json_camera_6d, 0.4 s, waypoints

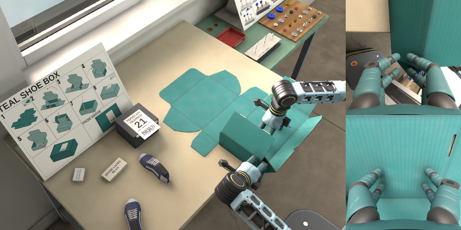R 355 66 1308, -1 61 79, 69 -57 45, 84, tips 18 -50 131, 19 51 131, -19 50 131, -19 -50 131. L 274 178 1158, 53 -12 84, 40 -84 -36, 11, tips 19 13 131, 19 -14 131, -19 -14 131, -19 15 131. Base. Camera 1866, 1 -61 -79
{"right": {"position": [0.355, 0.066, 1.308], "rotation": [-0.727, -0.549, 0.412, 0.686, -0.569, 0.454], "gripper": 0.084, "thumb": [0.018, -0.050, 0.131], "index": [0.019, 0.051, 0.131], "middle": [-0.019, 0.050, 0.131], "ring": [-0.019, -0.050, 0.131]}, "left": {"position": [0.274, 0.178, 1.158], "rotation": [-0.752, -0.526, 0.397, 0.397, -0.843, -0.363], "gripper": 0.011, "thumb": [0.019, 0.013, 0.131], "index": [0.019, -0.014, 0.131], "middle": [-0.019, -0.014, 0.131], "ring": [-0.019, 0.015, 0.131]}, "base": [0.000, 0.000, 0.000]}

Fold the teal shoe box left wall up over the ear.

{"right": {"position": [0.357, 0.072, 1.316], "rotation": [-0.727, -0.547, 0.416, 0.687, -0.569, 0.452], "gripper": 0.086, "thumb": [0.018, -0.051, 0.131], "index": [0.019, 0.051, 0.131], "middle": [-0.019, 0.051, 0.131], "ring": [-0.019, -0.052, 0.131]}, "left": {"position": [0.253, 0.194, 1.145], "rotation": [-0.750, -0.528, 0.398, 0.396, -0.841, -0.368], "gripper": 0.031, "thumb": [0.019, 0.030, 0.131], "index": [0.019, -0.026, 0.131], "middle": [-0.019, -0.026, 0.131], "ring": [-0.019, 0.026, 0.131]}, "base": [0.000, 0.000, 0.000]}
